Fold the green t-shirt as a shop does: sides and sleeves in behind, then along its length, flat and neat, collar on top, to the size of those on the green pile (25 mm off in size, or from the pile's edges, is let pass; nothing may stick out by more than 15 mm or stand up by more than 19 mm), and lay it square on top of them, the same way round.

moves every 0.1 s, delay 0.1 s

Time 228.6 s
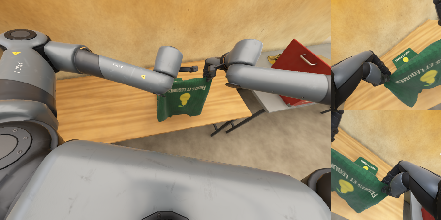C562 R553600352500600501484499599002t513535623i524553626m506555626r487547620e623538265 L503600344500600500517500402000t514461624i524450625m506448625r487453621e415545318 E509562

hold
R500499500500499500500
hold
hold
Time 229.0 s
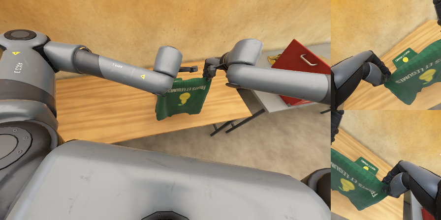C562 R553600352500600501483499599002t513535623i524553626m506555626r487547620e623538265 L503600343500600500517500402000t514461624i524450625m506448625r487453621e416545317 E509562

R500500499
hold
hold
B500500500
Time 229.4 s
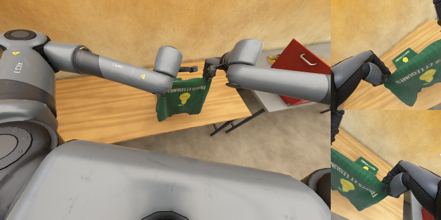C562 R553600352500600501483499599002t513535623i524553626m506555626r487547620e623538265 L503600343500600500517500402000t514461624i524450625m506448625r487453621e416545318 E509562

hold
hold
hold
hold
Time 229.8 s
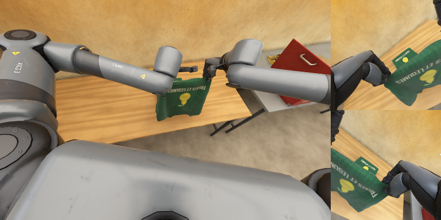C562 R553600352500600501483499599002t513535623i524553626m506555626r487547620e623538265 L503600343500600500517500402000t514461624i524450625m506448625r487453621e416545317 E509562

hold
hold
hold
hold
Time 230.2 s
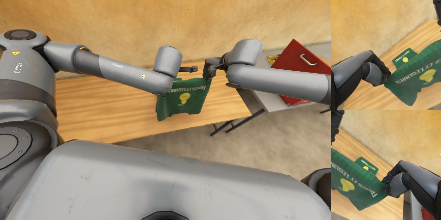C562 R553600352500600501483499599002t513535623i524553626m506555626r487547620e623538265 L503600343500600500517500402000t514461624i524450625m506448625r487453621e416545318 E509562

hold
hold
hold
hold
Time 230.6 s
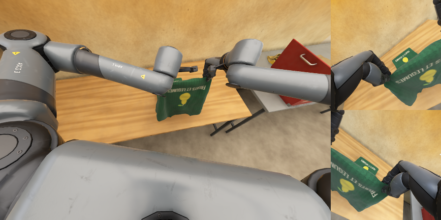C562 R553600352500600501483499599002t513535623i524553626m506555626r487547620e623538265 L503600343500600500517500402000t514461624i524450625m506448625r487453621e416545318 E509562

hold
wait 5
R500501500 L500501500
R500507500e500507500 L500507500e500507500
R500515500e500516500 L500515499e500516500
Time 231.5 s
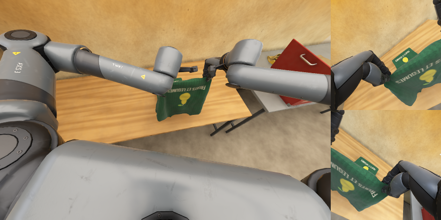C562 R553600352500600501483499599002t513535623i524553626m506555626r487547620e623537265 L503600344500600500517500402000t514461624i524450625m506448625r487453621e416544318 E509562

R500522500e500522500 L500522500e500522500
R500525500e500524500 L500525500e500524500
R500526500e500524500 L500526500e500525500
R500523499e500523500 L500524500e500523500
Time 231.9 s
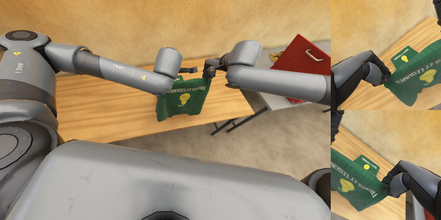C562 R553601352500600501483500599002t513535623i524553626m506555626r487547620e623537265 L503601343500600500517500402000t514461624i524450625m506448625r487453621e416544317 E509562

R500518499e500520500 L499518499e500519500
R499510499e500513499 L500510499e499513500
hold
R500499500
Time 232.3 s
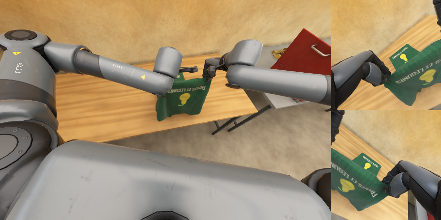C562 R553599352500600501483499599002t513535623i524553626m506555626r487547620e623537265 L503600343500600500517500402000t514461624i524450625m506448625r487453621e416544318 E509562

hold
hold
hold
hold
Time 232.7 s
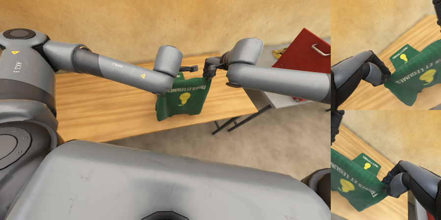C562 R553599352500600501483499599002t513535623i524553626m506555626r487547620e623537265 L503599343500600500517500402000t514461624i524450625m506448625r487453621e416544318 E509562

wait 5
R499501502 L499501502
R499503505499500500500 L498502505
R498505508 L497504508
R497505510499500500500 L497506509499500500500
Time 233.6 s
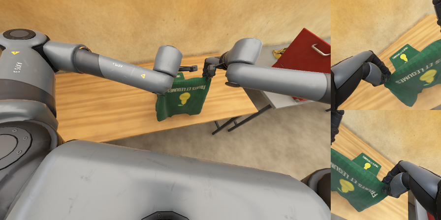C562 R553600353500600500483500599002t513535623i524553626m506555626r487547620e622538267 L503600344500600500517500402000t514461624i524450625m506448625r487453621e415544318 E509562

R497506511 L497507510
R497507512499499500500 L497507511499500499500
R497508513 L497508513498499499500
R497508514499500499500 L496508513
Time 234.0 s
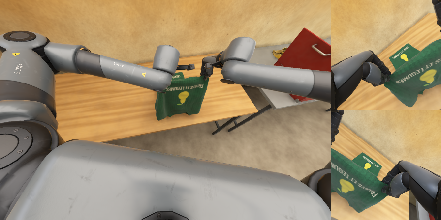C562 R552603358500600498482502598002t513535623i524553626m506555625r487547620e620540271 L502603349500600498517498402000t514461624i524450625m506448625r487453621e414545317 E509562

R497509515498500499500 L496509514499500500500
R496510516 L496510516498500500500
R496511517498500500500 L496511516
R496511517498500500500 L496511516498500499500
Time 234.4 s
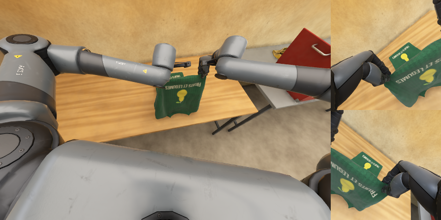C562 R550607365501600496482504598002t513535623i524553626m506555625r487547620e617543277 L500607355501600495518495402000t514461624i524450625m506448625r487453621e414547317 E509562

R496511517498500499500 L496512517
R497512518498500499500 L496512518498500499500e502500501
R497513518498500499500 L495512518498500500500e502500501
R496513518498500500500 L495512518498500500500
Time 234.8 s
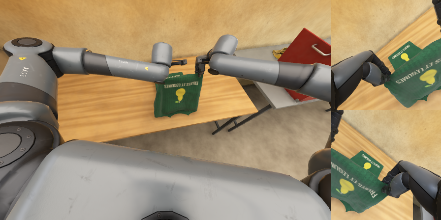C562 R549612372502600492482508598002t513535624i524553626m506555625r487547620e611546284 L498612363502600492518492402000t514461623i524450625m506448625r487453621e415548317 E509562

R496513519498500500500 L496514518497500499500
R497513519498500499500 L496513518497500499500
R497513518498500499500 L496513518498500499500
R496513517498500500500 L496513518498500499500
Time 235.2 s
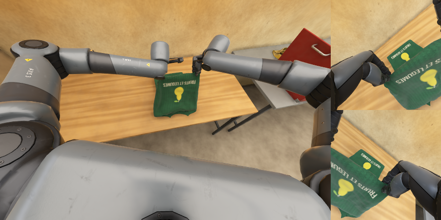C562 R547619380502599488482512598002t513535624i524553626m506555625r487547620e604549290 L497618371502599488518488402000t514461623i524450625m506448625r487453621e416551317 E509562

R497512517498500499500e480504515 L496513517497500500500
R497512517498500499500 L496512516498500500500
R497512517498500499500 L497512516498500499500
R497512515497500499500 L496512515497500499500
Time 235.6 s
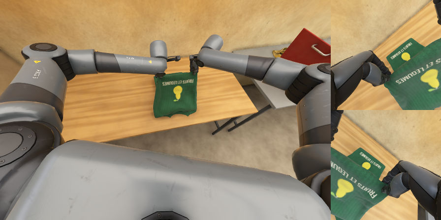C562 R546624388503599484481516597002t513535624i524553626m506555625r487547620e596552296 L495624379503599484518484403000t514461623i524450625m506448625r487453621e419553318 E509562

R498511514 L497511514
R498510514498500500500 L497511513498499500500
R498510513498500500500 L498510512498500500500
R498509512498501499500 L498509511498500499500
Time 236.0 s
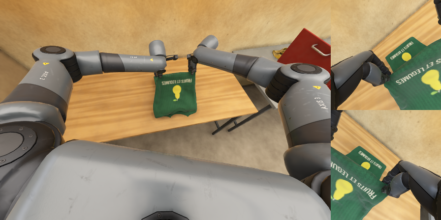C562 R545630394504598480481520596002t513535624i524553626m506555625r487547620e586556301 L494630385504598480518480404000t514461623i524450625m506448625r487453621e423556319 E509562

R499508510 L498508510498500499500
R498506509499500499500 L498507509e507500502
R499505508 L498506507499500500500
R499504506499500500500 L499504505
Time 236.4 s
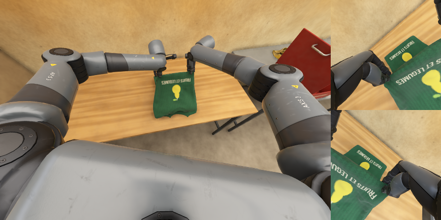C562 R544634399504597477482523596002t513535624i524553626m506555625r487547620e576559304 L493634390504597477518477404000t514461623i524450625m506448625r487453621e426557320 E509562

R500503503 L499502503
hold
hold
hold
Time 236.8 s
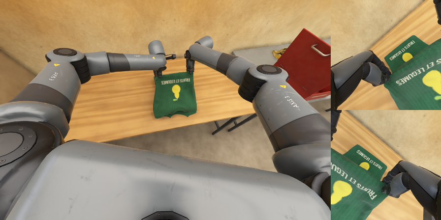C562 R543635401504597476482524595002t513535624i524553626m506555625r487547620e571560305 L493635391504597476518476405000t514461623i524450625m506448625r487453621e428558321 E509562

hold
hold
hold
hold
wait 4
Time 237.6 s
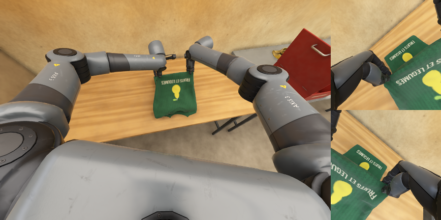C562 R543635401504597476482524595002t513535624i524553626m506555625r487547620e571560305 L493635391504597477518476405000t514461623i524450625m506448625r487453621e428558321 E509562

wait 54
R500499499 L500499499
R501497497 L501497497
R502494493501500499500 L501495494501500500500
R502492490502500500500 L501492490
R503491488502500501500 L502490488502500501500
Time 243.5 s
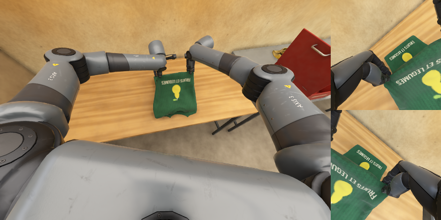C562 R544634399505597477482523596002t513535624i524553626m506555625r487547620e575559304 L493634390505597477518477404000t514461623i524450625m506448625r487453621e427558320 E509562

R503489486502500500500 L503489486502500501500
R503488485502500500500 L502488485502500501500
R503487483503500501500e527488491 L503486484503500500500
R503486482503500501500 L503485483503500500500
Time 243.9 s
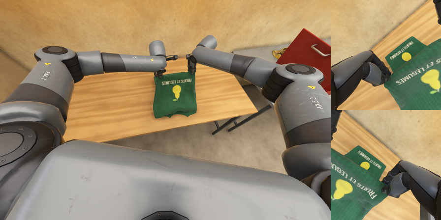C562 R545629394504598481482520596002t513535624i524553626m506555625r487547620e587556301 L494629384503598480518480404000t514461623i524450625m506448625r487453621e423556319 E509562

R503484480503500501500 L504485481503500501500
R504483480502500501500 L504484480503500501500
R504483479502500501500 L504483480503500501500e491490497
R504483479503500501500 L504482480503500501500e493490498
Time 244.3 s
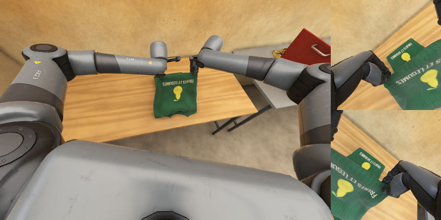C562 R546623386503599486482514597002t513535624i524553626m506555625r487547620e598551295 L496623376503599486518485403000t514461623i524450625m506448625r487453621e418553318 E509562

R504482479503500501500 L504482479502500501500e494492498
R504482479502500500500 L504482479502500501500e494491498
R504482479502500500500 L504482479503500501500
R504482479502500501500 L504482478
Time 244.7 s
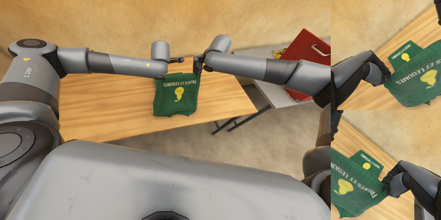C562 R548615377502600491482509598002t513535624i524553626m506555626r487547620e608546287 L497615367502600490519490402000t514461623i524450625m506448625r487453621e415549317 E509562

R505482479502500501500 L505482479502500500500
R504482479502500501500 L504483480502500501500
R504483480502500500500 L504483480502501501500
R504484481502501500500 L504483481502501500500
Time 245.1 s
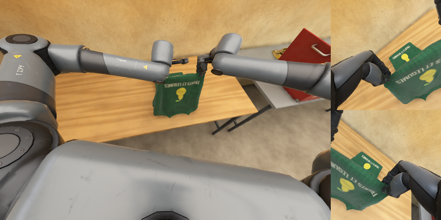C562 R550607368501600495482505598002t513535624i524553626m506555626r487547620e615543280 L499607358501600494519494402000t514461623i524450625m506448625r487453621e414546317 E509562

R504485481 L504484483502501500500
R503485482501500500500 L503485484
R503486484501501500500 L503486486501501501500
R503487486501501500500e507490487 L503488487
